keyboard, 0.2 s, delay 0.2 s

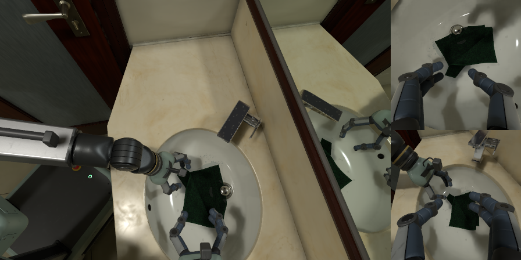R 40 540 -23, 1 62 79, 100 0 -2, 50, tips 0 -34 146, 12 33 147, -12 33 147. L -5 667 94, 47 88 -5, -30 10 -95, 47, tips 0 32 145, 12 -32 147, -12 -32 147. Camera 1451, 6 94 35, 100 -6 0

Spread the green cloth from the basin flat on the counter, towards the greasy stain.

R> f8 L> a1 f9 x1
